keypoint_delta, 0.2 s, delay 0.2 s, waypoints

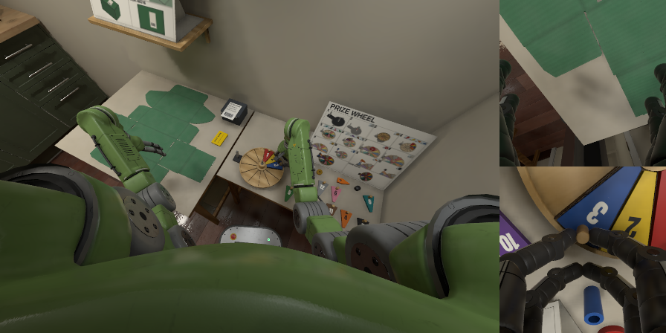R 171 744 384, -1 100 0, -69 -1 72, 8, tips 19 -12 146, 18 12 147, -18 6 144, -18 -7 144. L -455 648 340, 0 100 0, 81 0 58, 126, tips 18 74 147, 18 -74 147, -18 -74 147, -18 74 147. Base. Camera 794, 0 90 43, 100 0 0

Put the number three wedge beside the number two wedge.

R500500500503501497497501504t500498500i500502500m500502500r500498500 L501500499499501501499500501 B500500500
